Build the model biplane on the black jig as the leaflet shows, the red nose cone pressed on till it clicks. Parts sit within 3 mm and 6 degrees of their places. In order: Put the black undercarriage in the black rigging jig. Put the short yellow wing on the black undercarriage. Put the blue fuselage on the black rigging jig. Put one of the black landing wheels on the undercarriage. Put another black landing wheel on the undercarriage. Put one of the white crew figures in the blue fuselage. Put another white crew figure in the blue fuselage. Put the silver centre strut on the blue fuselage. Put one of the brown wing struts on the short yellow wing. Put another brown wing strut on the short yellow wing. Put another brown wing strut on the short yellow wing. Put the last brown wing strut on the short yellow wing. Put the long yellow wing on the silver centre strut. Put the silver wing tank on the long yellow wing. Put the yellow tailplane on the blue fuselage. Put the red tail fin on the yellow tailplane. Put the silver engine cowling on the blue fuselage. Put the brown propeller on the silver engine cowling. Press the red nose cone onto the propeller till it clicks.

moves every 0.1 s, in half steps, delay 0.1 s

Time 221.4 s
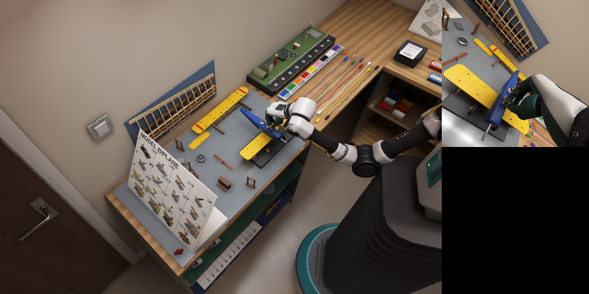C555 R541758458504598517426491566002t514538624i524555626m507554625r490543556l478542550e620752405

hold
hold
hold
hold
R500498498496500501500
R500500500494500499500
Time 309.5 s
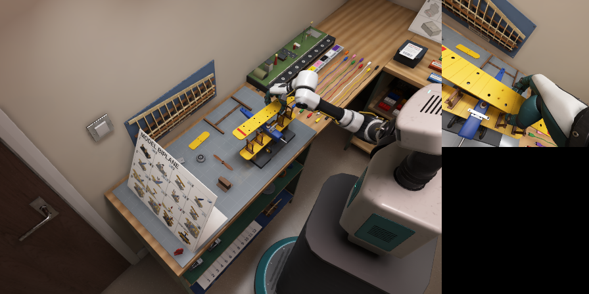C555 R544753473495600495431500573051t514515624i524580625m506580625r490543556l478542551e630743434

R505502460498494498500
R500506480
R498508490
hold
R498500498500498500500
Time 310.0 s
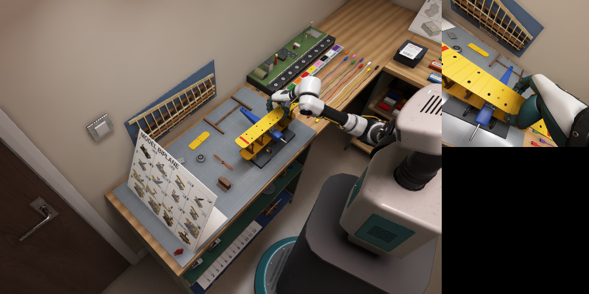C555 R545755468496600494430501571051t516514624i523580625m506580625r490543556l478542551e632745431

Rt501521497i500488499
hold
hold
hold
R497496496
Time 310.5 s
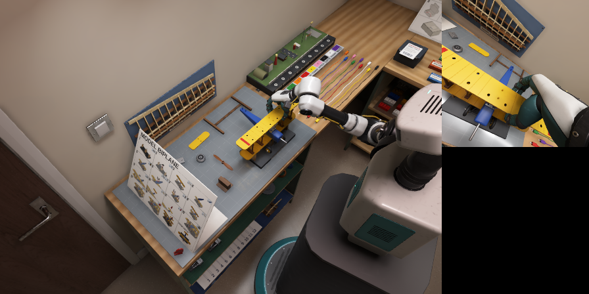C555 R545755468496600494429502570051t515514624i524580626m506580625r490543556l478542551e632745432

hold
R495496497
hold
R497498496t500521496
hold
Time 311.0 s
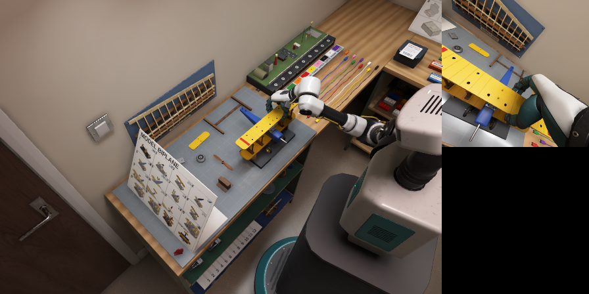C555 R545755468496600494429501570051t515514624i524580626m506580625r490543556l478542551e631745431

hold
R500504498
R502512500502500500500
R502518500
R500518498
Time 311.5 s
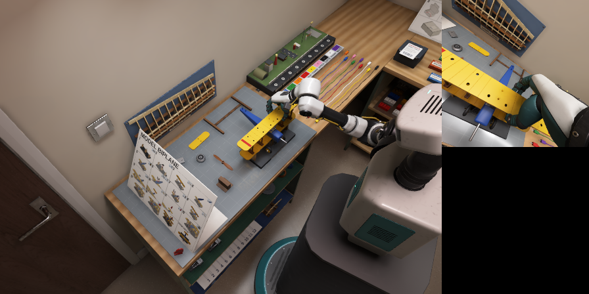C555 R545757468496600495429501570051t514514624i524580626m506580625r490543556l478542551e632746430

hold
hold
hold
hold
Rt503521496
